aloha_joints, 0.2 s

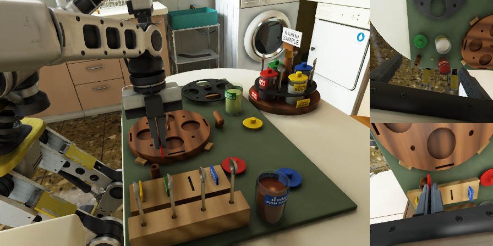R joints 122 43 -121 114 -77 80 -37, 404 -203 89, 3 -14 -99, 98 19 0, 3. L joints 124 43 -97 109 -61 98 -113, 373 156 224, 0 0 -100, 0 -100 0, 110. Torso joints 263. Base. Camera 464 -627 400, -1 85 -53, 100 -5 -8
[2.169, 0.747, -1.692, 1.900, -1.065, 1.702, -1.981, 1.00, 2.130, 0.742, -2.116, 1.986, -1.341, 1.401, -0.653, 0.03, 0.263, 0.000, 0.000, 0.000]

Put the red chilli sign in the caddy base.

[2.171, 0.747, -1.691, 1.898, -1.063, 1.704, -1.981, 1.00, 2.139, 0.662, -2.080, 2.084, -1.306, 1.374, -0.488, 0.00, 0.262, 0.000, 0.000, 0.000]
